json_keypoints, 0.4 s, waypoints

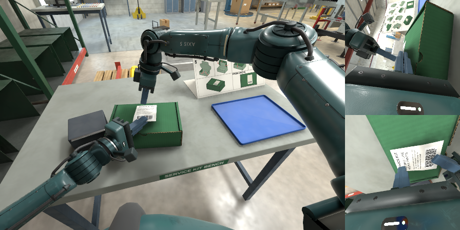R 573 -27 919, 5 26 -96, -98 19 0, 0. L 485 -13 901, 68 -73 -8, -9 2 -100, 0. Base. Camera 111 -20 1249, 73 -18 -66, -24 -97 0
{"right": {"points": [567.5, -58.2, 1034.6, 583.2, -28.7, 918.9, 563.6, -24.9, 918.9]}, "left": {"points": [402.5, 73.7, 910.5, 483.6, -13.2, 891.3, 485.5, -13.5, 911.3]}, "base": [0.0, 0.0, 0.000]}

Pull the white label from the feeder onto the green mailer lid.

{"right": {"points": [566.4, -57.1, 1007.4, 582.2, -27.9, 891.7, 562.5, -24.2, 891.6]}, "left": {"points": [402.5, 73.9, 912.1, 483.1, -12.9, 887.4, 486.0, -13.5, 918.0]}, "base": [0.7, -0.1, 0.000]}
